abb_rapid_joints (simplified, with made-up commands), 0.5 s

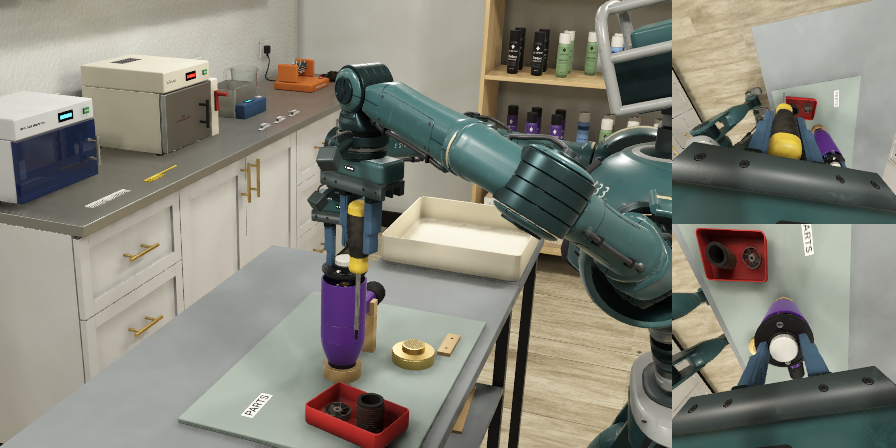R joints 96 7 -88 64 -86 96 -27, 534 -5 1058, 0 -1 -100, 100 -8 0, 42. L joints 141 52 -119 95 -60 101 100, 428 298 1215, 0 1 -100, 88 -47 0, 29. Torso joints 428. Base. Camera 149 1352 1622, 27 -90 -33, -96 -29 2
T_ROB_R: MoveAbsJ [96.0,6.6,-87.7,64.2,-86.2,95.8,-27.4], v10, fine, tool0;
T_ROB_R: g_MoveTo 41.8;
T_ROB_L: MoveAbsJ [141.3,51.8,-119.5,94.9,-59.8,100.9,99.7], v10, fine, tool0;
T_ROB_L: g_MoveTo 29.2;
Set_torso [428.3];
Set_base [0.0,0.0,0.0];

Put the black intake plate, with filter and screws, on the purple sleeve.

T_ROB_R: MoveAbsJ [95.5,6.9,-87.9,64.5,-86.6,95.1,-28.2], v10, fine, tool0;
T_ROB_R: g_MoveTo 31.8;
T_ROB_L: g_MoveTo 1.0;
Set_base [0.0,0.1,0.0];
